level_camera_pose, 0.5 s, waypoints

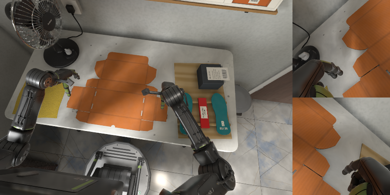R 94 741 279, -4 99 -15, 13 15 98, 64, tips 15 -8 124, 15 99 125, 6 44 75, -10 40 66, -22 39 60. L -371 740 342, -3 99 -15, -15 -15 -98, 93, tips 15 8 124, 24 -99 125, 6 -102 125, -10 -40 66, -21 -39 60. Base. Camera 809, 1 94 35, 100 -1 0
R523685320496599485513515598064t500500500i500500500m500500500r500500500l500500500 L407685336497599485485485402093t500500500i500500500m500500500r500500500l500500500 B500500500

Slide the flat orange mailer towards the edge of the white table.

R523694319496599485513515598061t500503501i500500501 L407694335498599485485485402079t500493501i500503500m500505500r500499499l500500499
